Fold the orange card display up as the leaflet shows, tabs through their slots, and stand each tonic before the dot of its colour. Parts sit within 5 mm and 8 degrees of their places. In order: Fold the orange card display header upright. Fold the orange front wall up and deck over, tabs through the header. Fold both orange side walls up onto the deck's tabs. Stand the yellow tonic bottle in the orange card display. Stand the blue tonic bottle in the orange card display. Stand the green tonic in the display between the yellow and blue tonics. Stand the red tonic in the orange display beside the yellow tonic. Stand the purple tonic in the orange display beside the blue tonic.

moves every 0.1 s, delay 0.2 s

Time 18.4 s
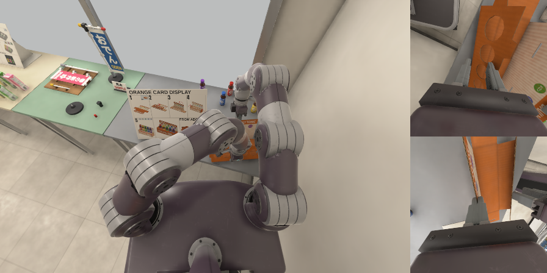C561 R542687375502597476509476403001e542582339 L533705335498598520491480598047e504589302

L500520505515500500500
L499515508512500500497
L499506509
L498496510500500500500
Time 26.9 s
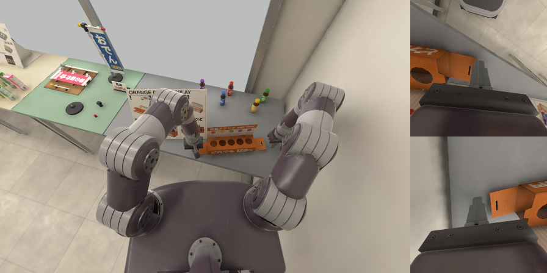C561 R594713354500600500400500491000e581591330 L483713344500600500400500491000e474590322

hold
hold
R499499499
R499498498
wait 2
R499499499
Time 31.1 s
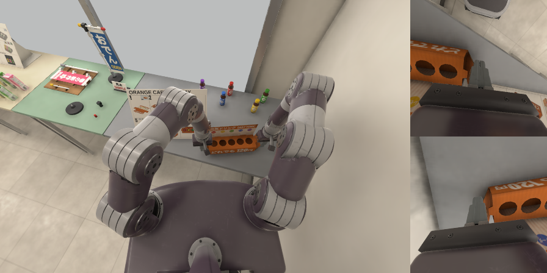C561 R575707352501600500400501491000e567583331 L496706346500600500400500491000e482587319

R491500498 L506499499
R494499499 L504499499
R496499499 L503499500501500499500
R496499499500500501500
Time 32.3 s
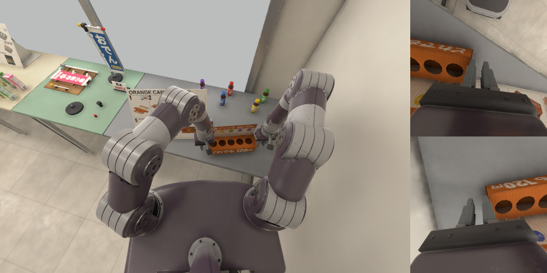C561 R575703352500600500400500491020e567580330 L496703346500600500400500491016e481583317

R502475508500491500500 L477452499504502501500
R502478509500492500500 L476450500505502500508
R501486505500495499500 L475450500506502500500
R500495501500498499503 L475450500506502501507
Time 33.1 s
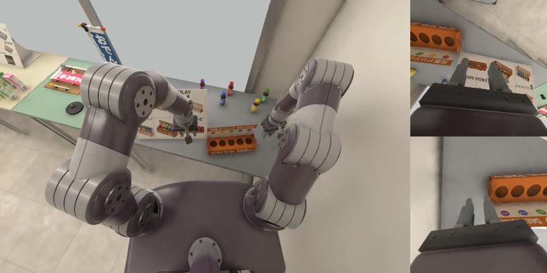C561 R578688357500600500403500478025e566569325 L478663346501599514400501497047e463552296

L485470499
L494489499
L498498500
hold
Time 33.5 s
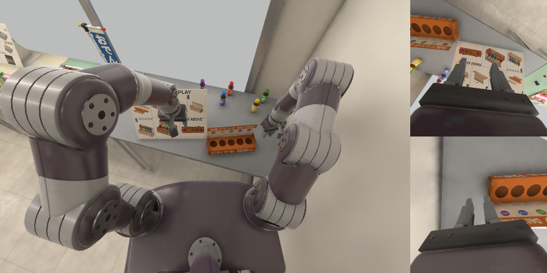C561 R578688357500600500403500478025e567569325 L469645346501598521400501500054e456543283

hold
R499498498
hold
L499499498
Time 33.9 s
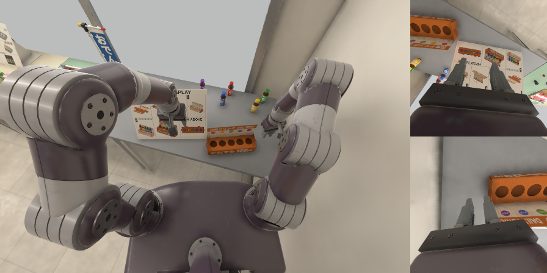C561 R578688357500600500403500478025e566569325 L469645346501598521400501500054e456543283

hold
hold
B501500499
B507501495
B520503487
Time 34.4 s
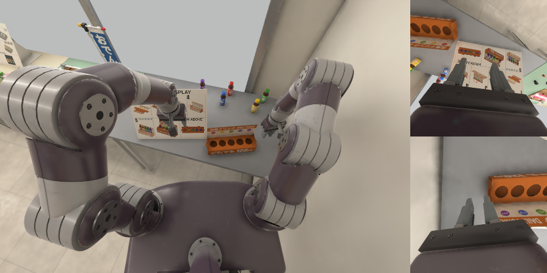C561 R578688357500600500403500478025e566569325 L469645346501598521400500500054e456543283

B534505478
B545507470
B552508465
B556508463
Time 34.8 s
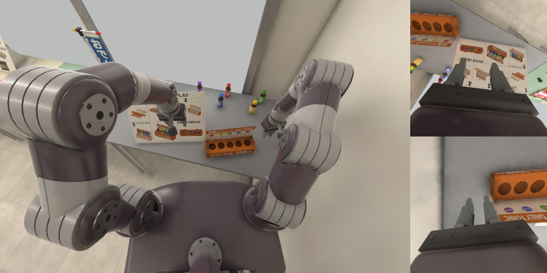C560 R578687358500600501403500478025e566569328 L469644347500598522400500500054e455543286

B555507464
B548506467
B539506473
B527504482
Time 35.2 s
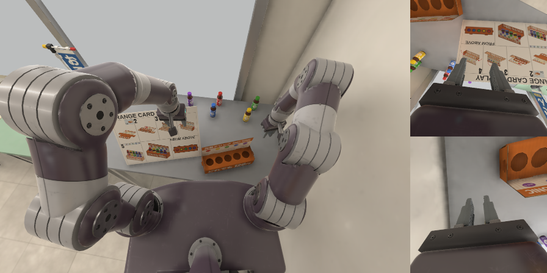C561 R578688356500600500403500478025e567569324 L469645346501598521400501500054e457543282

B513502492
hold
hold
hold
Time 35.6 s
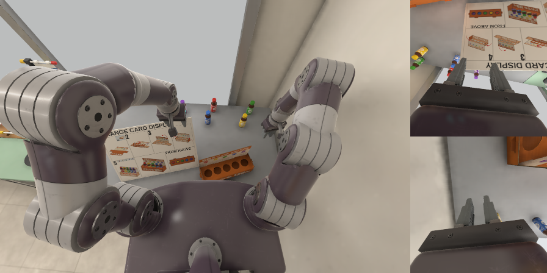C561 R578688355500600500403500478025e567569322 L469645345501598521400501500054e456543280

hold
hold
hold
hold
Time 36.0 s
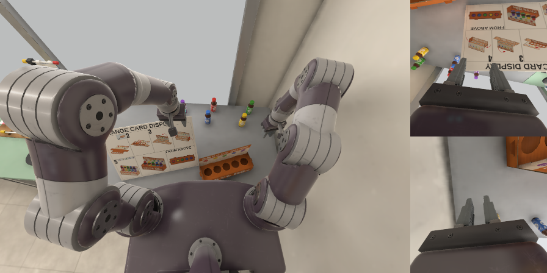C560 R578688357500600500402500478025e566569326 L469645346501598521400500500054e456543284

hold
hold
R494499507499493499506
R489499516498485498513
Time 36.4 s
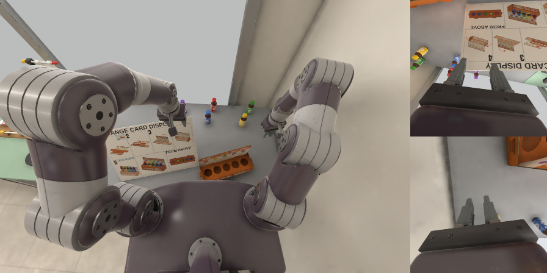C561 R578688357500600500403500478025e566569325 L469645346501598521400501500054e456543283

R486499519498482498500
R487498518499482499506
R487498517499482499500
R487498517499482498507
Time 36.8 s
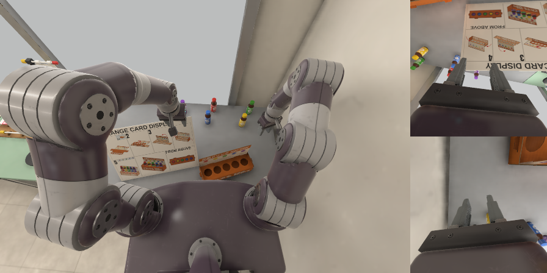C561 R575688362502600498408501461038e563571328 L469645346500598521400500500054e456543283

R487498518498482498500
R488498519498482498503
R487499519499482498500
R486498520499482498500
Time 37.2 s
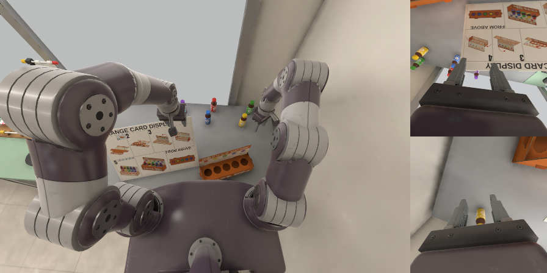C561 R569687370505600496422502438051e558574332 L469645346501598521400500500054e456543283

R485497521499482498500
R485498521499483499500
R485499522498483499500
R485498522498482498500
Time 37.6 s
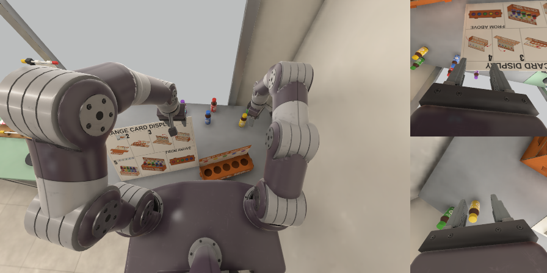C561 R563687380510599496444502417054e552579336 L469645346501598521400500500054e456543282

R484498522499482498500
R486498521499483498500
R491499512500490499500
hold
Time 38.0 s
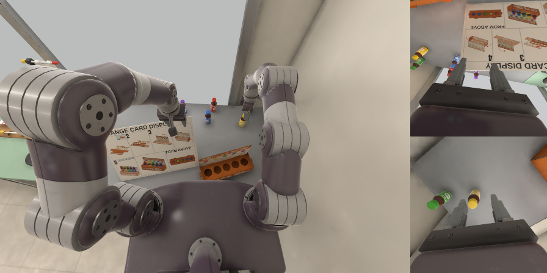C561 R557687389513599496465500406054e548584339 L469645346501598521400500500054e456543282

hold
R501499498500500500500
R500499499
hold
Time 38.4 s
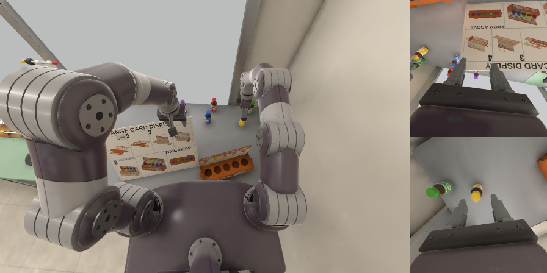C561 R555687392514599497474500404054e546586340 L469645346501598521400501500054e456543282

R500500500
R503507502
R505515504500500500496
R504519502
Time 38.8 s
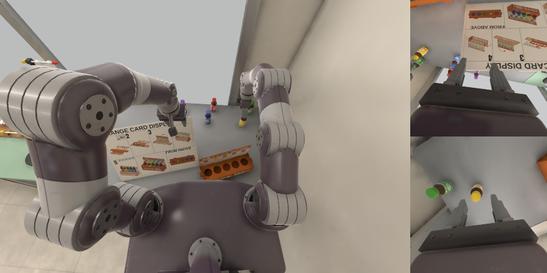C561 R555687393514599496474500403054e546587340 L469645346501598521400501500054e456543282

R503519500501500500491
R502514499
R501508498
R500503498
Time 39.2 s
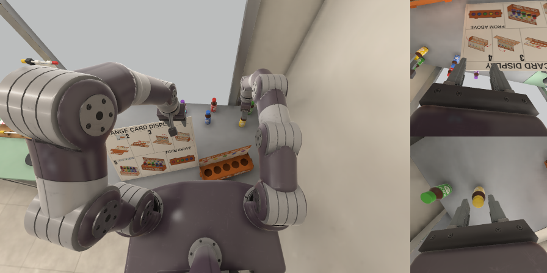C561 R557694394514599496474500403044e547593342 L469645346501598521400501500054e456543282

hold
hold
R500499499500500500490
hold
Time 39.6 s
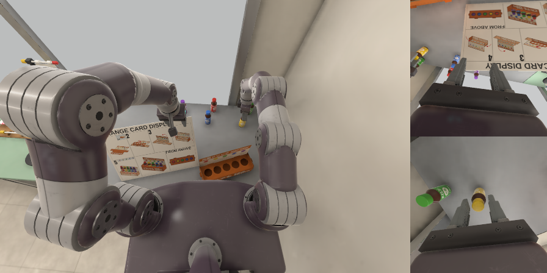C561 R557697394514599497474500403044e547595342 L469645346501598521400501500054e456543282

hold
hold
R500499499500500500478
hold
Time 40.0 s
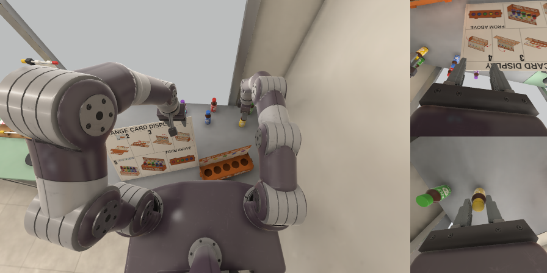C561 R557697394514599497474500403034e547595342 L469645346501598521400501500054e456543282

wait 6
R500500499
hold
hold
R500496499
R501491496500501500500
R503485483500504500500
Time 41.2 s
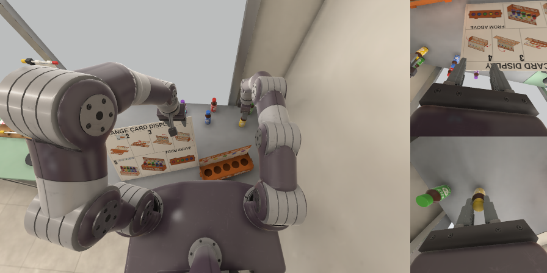C561 R557697394514599496474500403025e548595343 L469645346501598521400501500054e456543282

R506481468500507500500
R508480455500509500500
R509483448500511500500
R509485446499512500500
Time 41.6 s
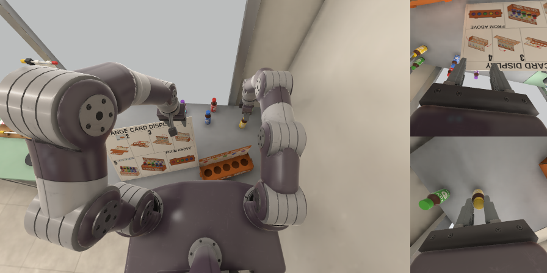C561 R559692387513599496469500405026e548586339 L469645346501598521400501500054e456543282

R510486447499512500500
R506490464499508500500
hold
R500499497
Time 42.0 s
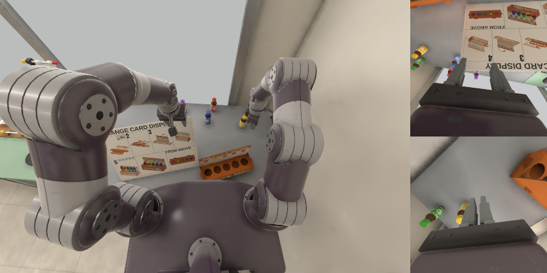C561 R563685365513599495453501412012e551570330 L469645346501598521400501500054e456543283

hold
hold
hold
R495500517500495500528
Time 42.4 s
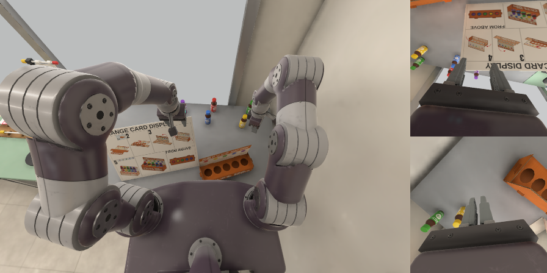C561 R563685362512599493451500413012e552569328 L469645346501598521400501500054e456543283

R489501536500490500540
R487503543500489500525
R487503544500489500500
R487502543500489500500
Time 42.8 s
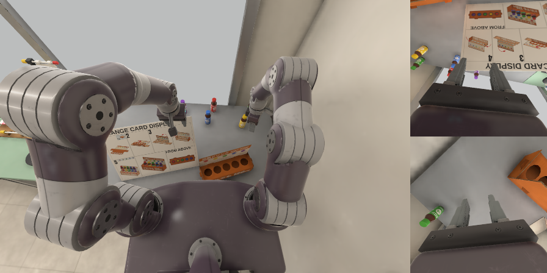C561 R561685370513599494457500410052e550572332 L469645346501598521400500500054e456543283

R487501539501490500500
R492500524501494500500
hold
hold
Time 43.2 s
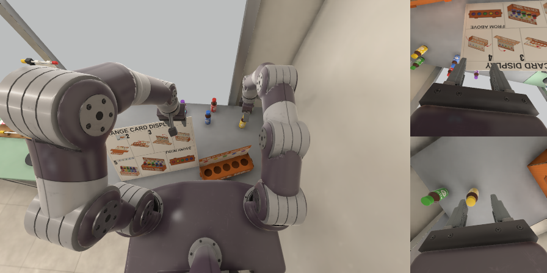C561 R556686388514599495472499404054e547583338 L469645346501598521400501500054e456543282

R500499499
R500501500
R502508503
R504515505501500500496
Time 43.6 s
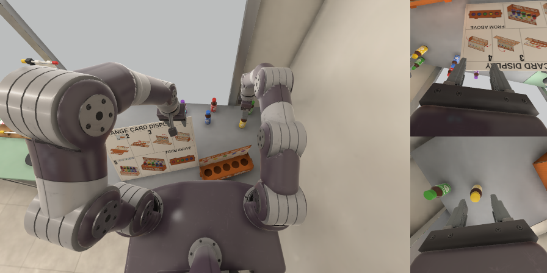C561 R555686390514599496474500404054e546585339 L469645346501598521400501500054e456543282

R504519503
R503519500501500500494
R502514499
R501508498
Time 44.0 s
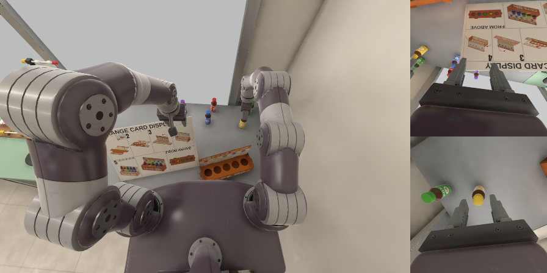C561 R557693392513599496474500404044e547591341 L469645346501598521400501500054e456543282

R501503499
hold
R500499499
R499499499500500500490
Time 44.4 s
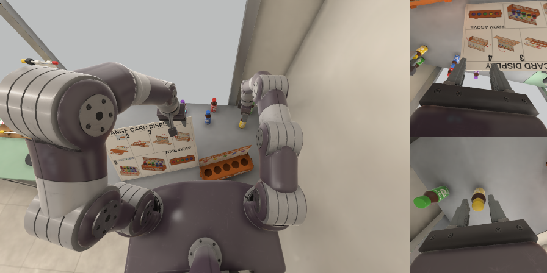C561 R557697392513599497473501404044e548593342 L469645346501598521400501500054e456543282

hold
R500499499
hold
R500499499500500500478
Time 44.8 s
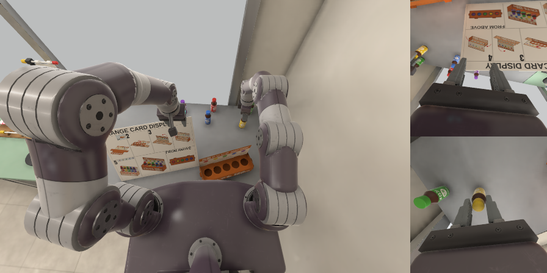C561 R557697392513599497473500404034e548593342 L469645346501598521400501500054e456543282

hold
hold
hold
hold
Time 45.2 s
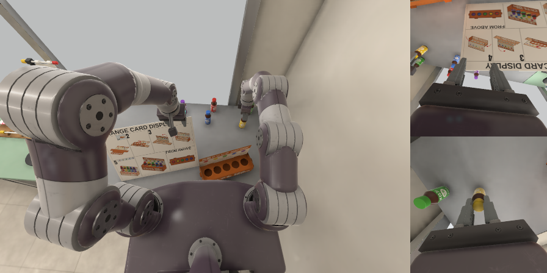C561 R557697392513599497473500404025e548593342 L469645346501598521400501500054e456543282

hold
R500495499
R500491496
R502485483500503500500
R506481468500507500500
R508480456500510500500
R509482449499511500500
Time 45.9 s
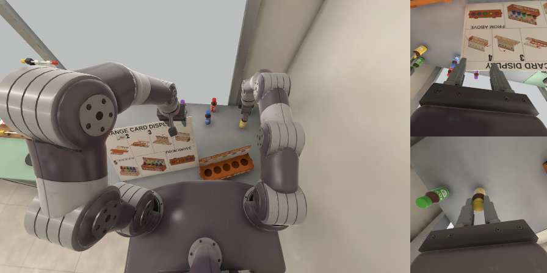C561 R558694389513599497472501404025e548589340 L469645346501598521400501500054e456543282

R509484447499512500500
R510485447499512500500
R510485446499512500500
R510485446499512500500
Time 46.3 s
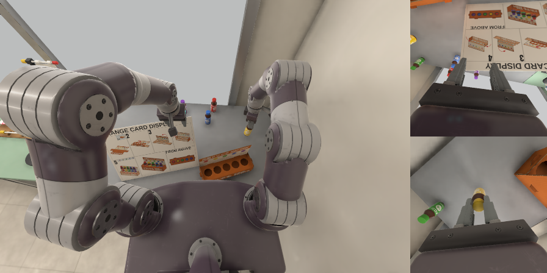C561 R562687369513599496457501410025e551573331 L469645346501598521400501500054e456543283

R509485446499512500500
R509485447499512500500
R507485448499512500500
R502487451499512500500
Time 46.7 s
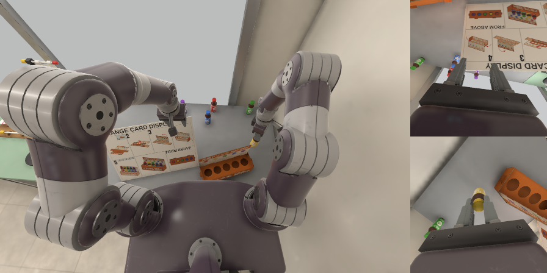C561 R566681347511599493442501418025e554561320 L469645346501598521400501500054e456543283

R487492461499511500500
R470497472499511501500
R456501482499511501500
R448503487499511501500
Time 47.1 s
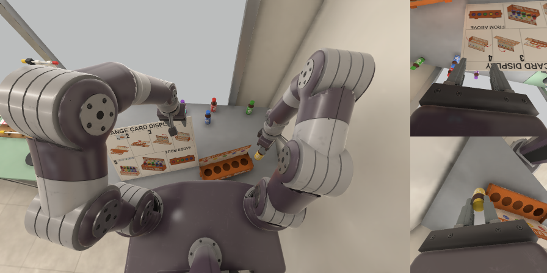C561 R566676328510599491429501429025e554553309 L469645346501598521400500500054e456543283

R444504489500510501500
R444504488500510501500
R444505488500511502500
R444505488500511502500
